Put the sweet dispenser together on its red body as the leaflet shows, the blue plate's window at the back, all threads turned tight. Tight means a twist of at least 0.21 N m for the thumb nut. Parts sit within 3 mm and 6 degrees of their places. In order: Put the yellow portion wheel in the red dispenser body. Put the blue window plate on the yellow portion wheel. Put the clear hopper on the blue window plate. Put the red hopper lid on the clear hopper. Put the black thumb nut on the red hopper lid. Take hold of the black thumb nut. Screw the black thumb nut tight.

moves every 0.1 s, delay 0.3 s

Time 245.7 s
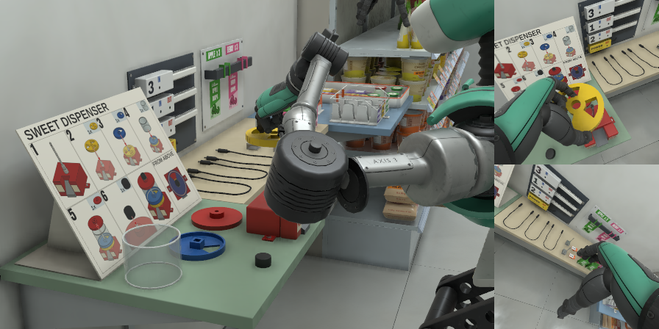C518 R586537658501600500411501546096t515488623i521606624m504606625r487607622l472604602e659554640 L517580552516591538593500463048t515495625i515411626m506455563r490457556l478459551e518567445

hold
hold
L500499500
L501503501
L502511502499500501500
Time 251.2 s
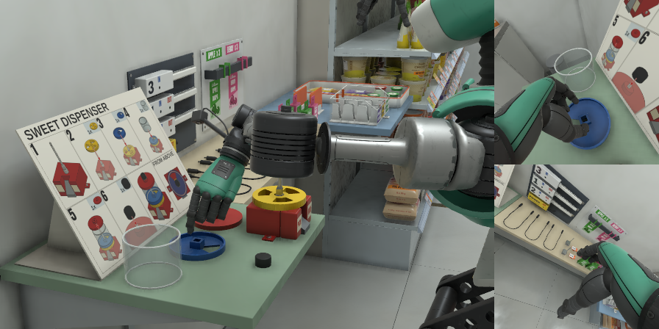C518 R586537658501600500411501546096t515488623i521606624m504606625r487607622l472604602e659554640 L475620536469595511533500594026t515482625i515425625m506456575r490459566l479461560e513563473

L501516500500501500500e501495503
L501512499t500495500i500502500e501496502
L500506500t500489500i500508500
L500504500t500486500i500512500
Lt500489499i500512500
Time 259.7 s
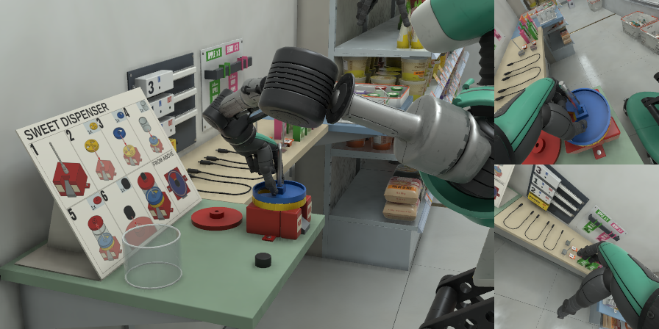C518 R586537658501600500411501546096t515488623i521606624m504606625r487607622l472604602e659554639 L515612562530595489467500406018t514475624i515430625m507455563r490457556l478458551e518542470

L480481500501500502500t501507500i500492500m500500506
L469484493501500504500t501511500i500487500m500500505r500500503l500500503
L462488483502501505500t500515500i500484500m500501504r500500502
L460491472502501506500t500517500i500483500r500500502l500500502
L462493466502501506500t500515500i500487499
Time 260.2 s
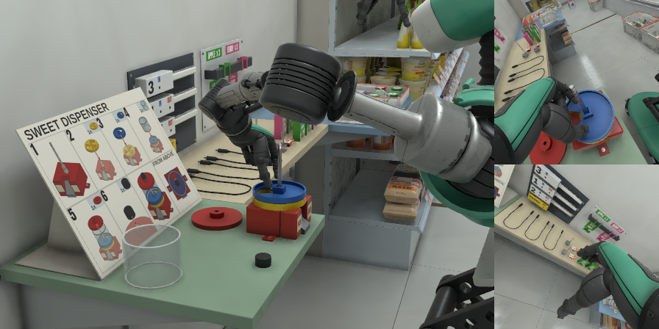C518 R586537658501600500411501546096t515488623i521606624m504606625r487607622l472604602e659554640 L511606562529595490467500406030t515484624i515422625m507456570r490459563l479461556e518541470

L464495463502501506500t500515499i500488498r500500502l501500502e500509477
L465497461502501506500m499500501
L466499460502500505500l500500501
L467498459502500505500
L468500458501501505500
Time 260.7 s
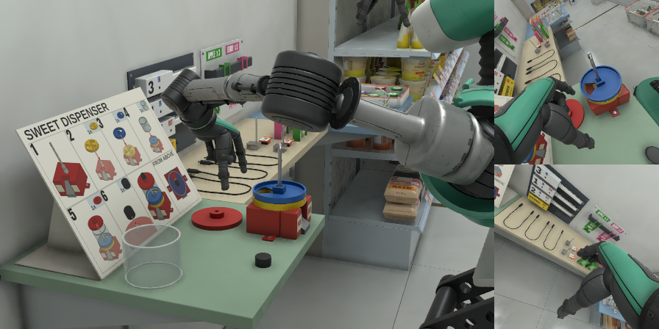C518 R586537658501600500411501546096t515488623i521606624m504606625r487607622l472604602e659554640 L492601548519598493466500406065t515508624i515398625m507457574r490459565l479461559e518543462

L468501459501501506500
L468502460501501506500
L468503460502501506500
L471504462502501505500
L475506467501501505500
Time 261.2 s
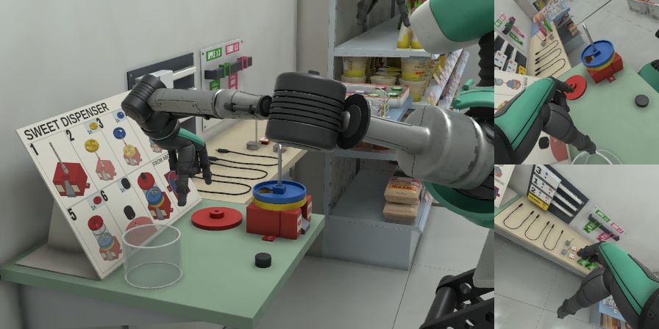C518 R586537658501600500411501546096t515488623i521606624m504606625r487607622l472604602e658554640 L474601527510599497465501406072t515512623i515394624m506457574r490459566l478461560e519548452

L481508475501500504500
L487509484501500503500
L493507491
L498504497
hold
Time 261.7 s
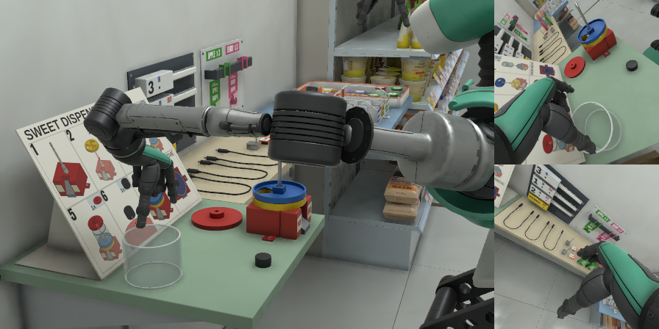C518 R586537658501600500411501546096t515488623i521606624m504606625r487607622l472604602e658554640 L460604510501600500463501407072t515512623i515394624m506457574r490459566l478461560e519552448

hold
hold
Lt500501500i501499500
Lt500507497i502492496m500496512r500501505l501500501
Lt500514492i503484491m498473534r498491529l501500515
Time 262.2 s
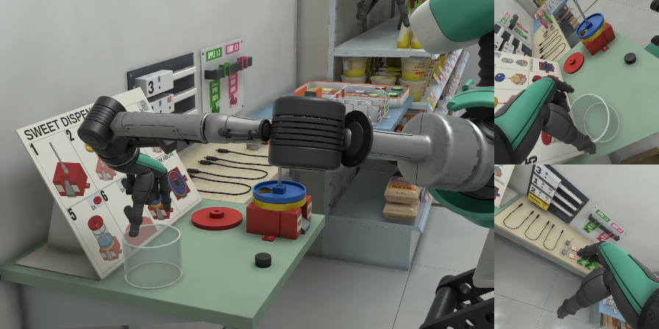C518 R586537658501600500411501546096t515488623i521606624m504606625r487607622l472604602e658554640 L458606508500600501463501407072t515512623i515394624m506457574r490459566l478461560e519553448

Lt502519487i504481488m498435538r495457547l497479540
Lt501517486i504482486m499422519r494423536l490439539
Lt503511491m500444501r497425509l490417507
Lt499505496i502494494r502452491l492439487
Lm500490496r503484493l499471481
Lt497500499m500494497r502491495l501492491
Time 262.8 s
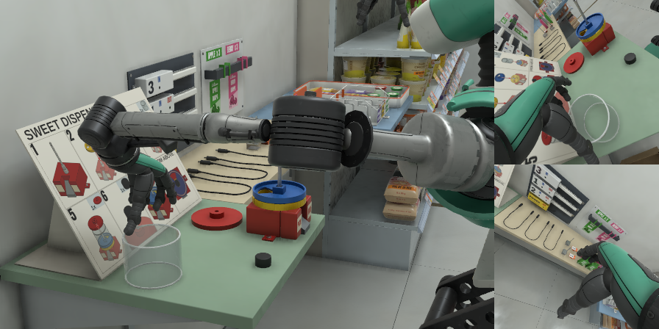C518 R586537658501600500411501546096t515488623i521606624m504606625r487607622l472604602e658554640 L458606508500600501463501407096t516532611i519376613m504398617r485420615l475440601e519553448

L500504500t499495505i500507505m500503504r501502503l504503503
L501511500499500501500t500489508i500507505m500505504
L501519500t501490508i500506505m500506505l501505505e500502499
L501525500t500497502i500504503m500505504r500505504
L500525500i500504504m500505504r500505504
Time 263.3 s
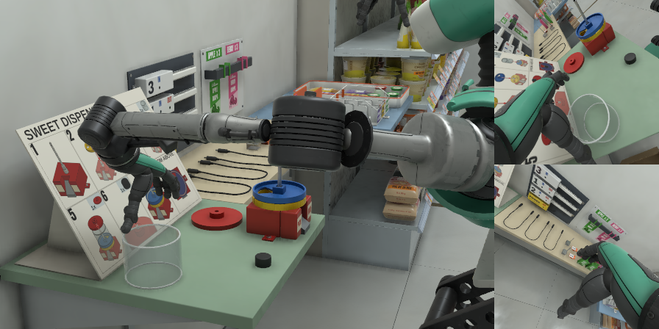C518 R586537658501600500411501546096t515488623i521606624m504606625r487607622l472604602e658554640 L458607508500600501463501407096t515535608i521371608m504371610r487371606l470379588e519553448

L501521500t500501499i500504503
L500514500t500498501
L500507500t500499501
L500502500t500498501i500503501m500502500
Li500499500m501500500
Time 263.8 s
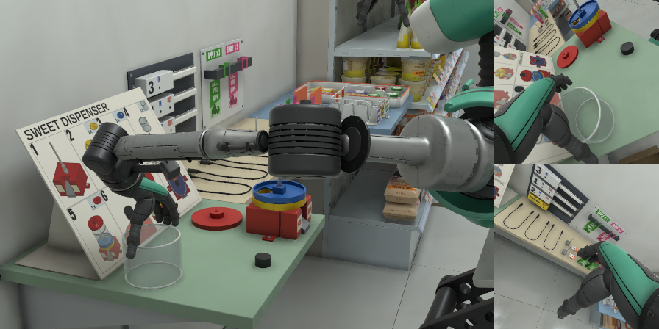C518 R586537658501600500411501546096t515488623i521606624m504606625r487607622l472604602e659554640 L458618508499600500463499407096t515528614i521380616m504380617r488380613l472386595e518556448

Lt500496503i500505504m500505504r500506504l500505504
Lt500490506i500510507m500510507r500511507l500510508
Lt500489507i500514508m500512507r500512507l500511508
Lt500491505i500515505m500513504r500513504l500511506
Lt500503498i500504502m500512502r500513501
Lt500489504i500504502m500499500r500504500l500501500
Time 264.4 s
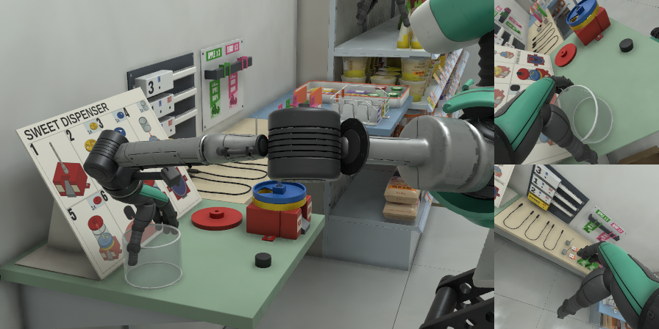C518 R586537658501600500411501546096t515488623i521606624m504606625r487607622l472604602e659554640 L458620508499600500463499407096t515522618i521386620m504386621r488386618l472391599e518557448

Lt500482505i499505502
Lt500477506i499509503m500497499l499494497
Lt501481505i499512504m500501500
Lt502486504
Lm500502500
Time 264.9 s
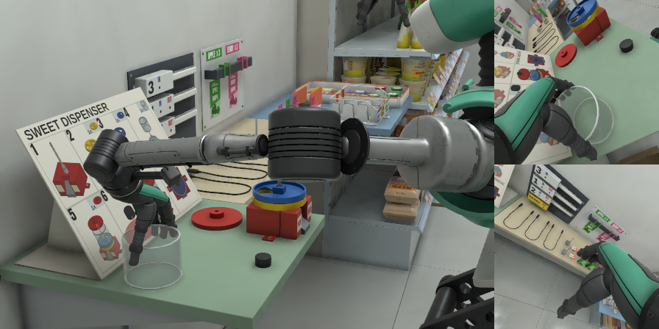C518 R586537658501600500411501546096t515488623i521606624m504606625r487607622l472604602e659554640 L458620508499600500463500407096t514518621i522389622m504395625r488399621l473403606e518557448

hold
hold
L500493500
L502484501
L508474507500501500500
L516469514
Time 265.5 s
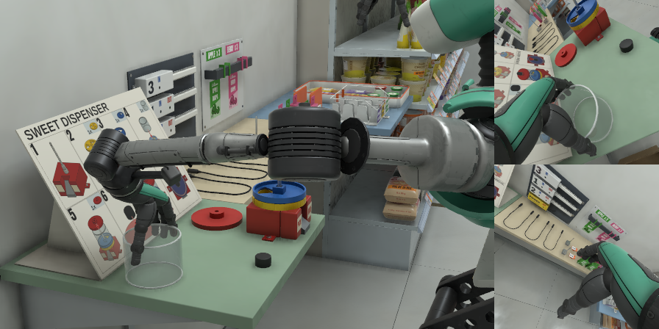C518 R586537658501600500411501546096t515488623i521606624m504606625r487607622l472604602e659554640 L458620508499600500463499407096t515515622i521388622m504395625r488398621l472401605e518557448

L523466521499502500500
L528464526499502500500t500486504m500500501
L531464529499502501500e507479498
L532465529499502501500
L533466529
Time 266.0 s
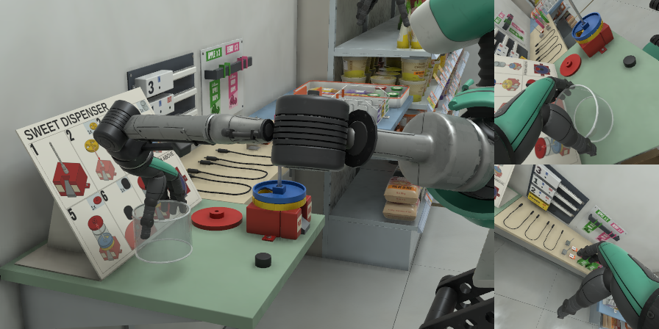C518 R586537658501600500411501546096t515488623i521606624m504606625r487607622l472604602e658554640 L462609512499600499462499407096t515515622i521388622m504396625r488398621l472400605e520552446

L533468529499502500500
L532467530
L532467530499502500500t500486504i499514505
L532467530499502500500
L533467530e506479515
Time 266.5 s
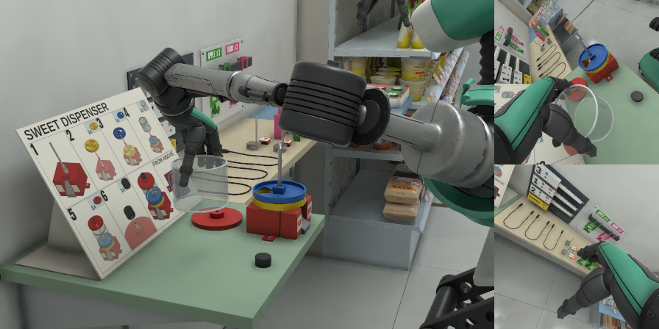C518 R586537658501600500411501546096t515488623i521606624m504606625r487607622l472604602e659554639 L480590527497600497459496409096t515516622i521388622m504395625r488398621l472400605e523542446

L533469530499502500500e507478518
L534470530499502501500
L535475532499503501500
L537484534499503501500
L535503533499503501500
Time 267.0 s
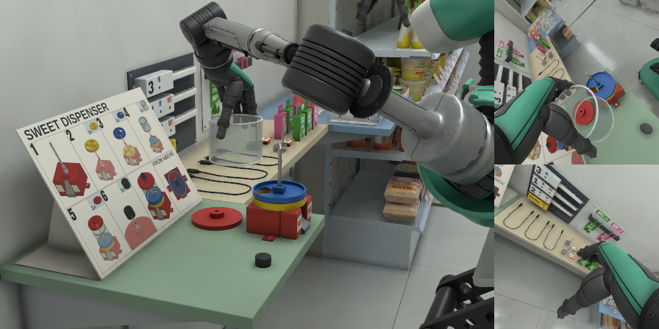C518 R586537658501600500411501546096t515488623i521606624m504606625r487607622l472604602e659554640 L497574543497600495456494410096t515517621i521388622m504395626r488398621l472400605e526532453

L531521529498503501500
L521538520498503500500
L512546512499503500500
L506546505500502500500
L502540501500501501500
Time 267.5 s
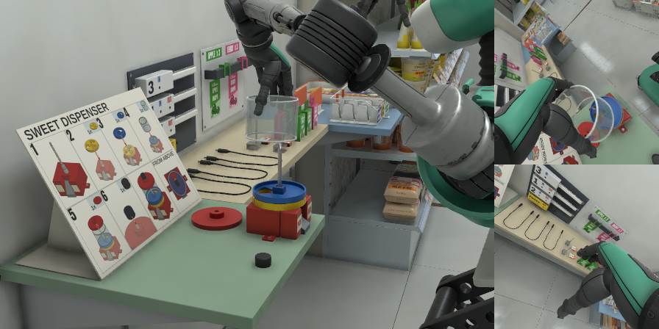C518 R586537658501600500411501546096t515488623i521606624m504606625r487607622l472604602e659554640 L514571559494599492452490413096t515517621i521388622m504395626r488398621l472400604e527526464

L501529500500501501500e496506501
L500520500t501486504i499515505m500501499e498503503
L500510500
hold
L500499500500500500500
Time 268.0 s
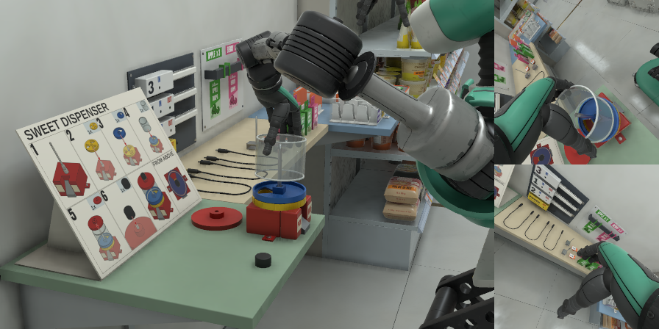C518 R586537658501600500411501546096t515488623i521606624m504606625r487607622l472604602e659554640 L518592562493599490449488415096t515517621i521388622m504395626r488398621l472400604e524530467

hold
hold
L500502499501500501500
L500505499502500501500
L501506499
L502505501
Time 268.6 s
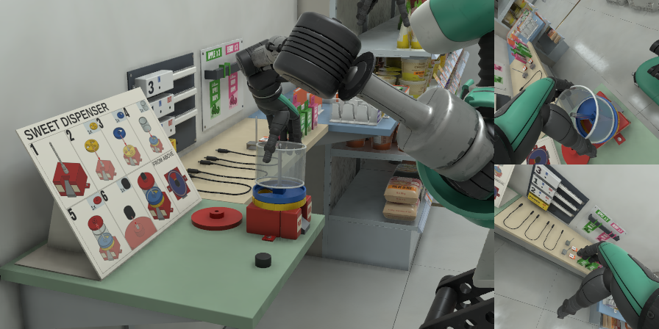C518 R586537658501600500411501546096t515488623i521606624m504606625r487607622l472604602e658554640 L518595563493599490448488415096t515517621i521390623m504396625r488398621l472400604e524531468

L502503503
L502501503501501500500
L501501502
L500503499502500499500
L500503499503500498500
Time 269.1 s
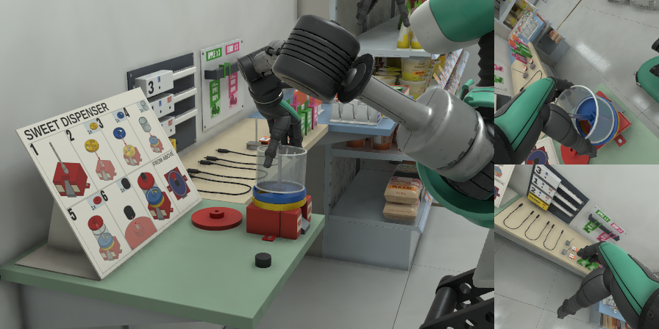C518 R586537658501600500411501546096t515488623i521606624m504606625r487607622l472604602e658554640 L518597563492599492449489415096t515517621i521390623m504396625r488398621l472400604e523531467

L500502498503500498500
L499501499503500498500
L499501499503500498500
L499501498503500498500
L499501498503500498500
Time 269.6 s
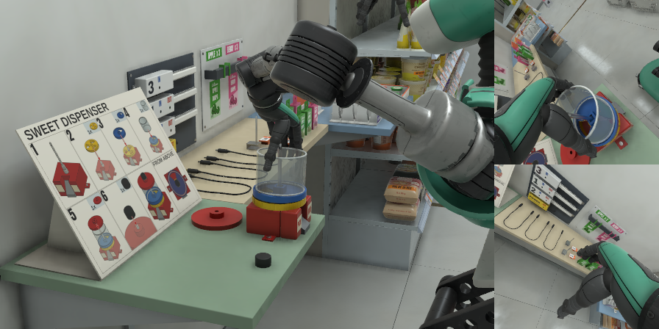C518 R586537658501600500411501546096t515488623i521606624m504606625r487607622l472604602e658554640 L518598563494600496448493415096t515517621i521391623m504396625r488398621l472400604e522533465

L499501497
L499501496502500499500
L499501497
hold
hold
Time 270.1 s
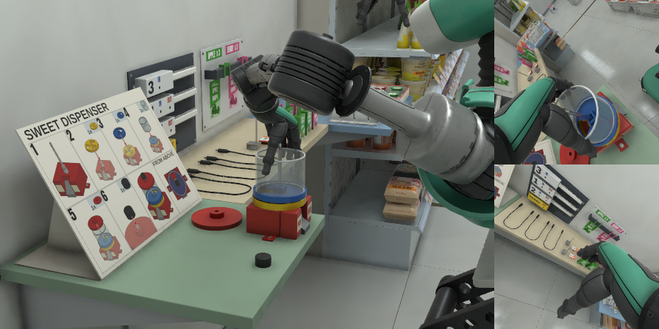C518 R586537658501600500411501546096t515488623i521606624m504606625r487607622l472604602e658554640 L518599562497600500448498415096t515517621i521391623m504396625r488398621l472400604e521536463

hold
Lt500489503i499510503l500499500
Lt500496501i500503501
Lt500501500i500499500
Lt500503498i500499499m500499500r500498500
Lt500503498i500499499m500498500r500497500l500499499
